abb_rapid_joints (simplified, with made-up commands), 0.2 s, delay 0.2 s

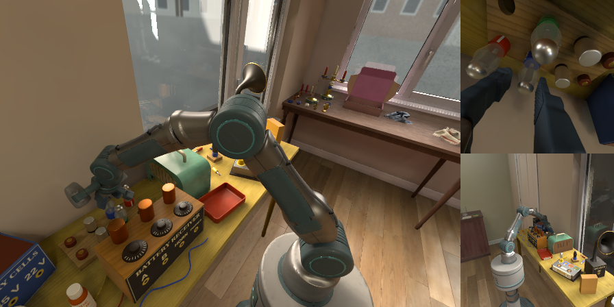R joints -5 35 88 -12 31 22, 743 35 1062, 45 -7 -89, 15 99 0, 43. Torso joints 224. Base. Camera 227 395 1645, 19 -81 -56, -95 -29 9
MoveAbsJ [-4.9,35.1,88.4,-11.9,30.6,22.4], v10, fine, tool0;
g_MoveTo 42.6;
Set_torso [224.4];
Set_base [0.0,0.0,0.0];

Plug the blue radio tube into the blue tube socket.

MoveAbsJ [-4.6,35.3,88.6,-11.8,30.3,22.1], v10, fine, tool0;
Set_base [-0.1,0.0,0.0];
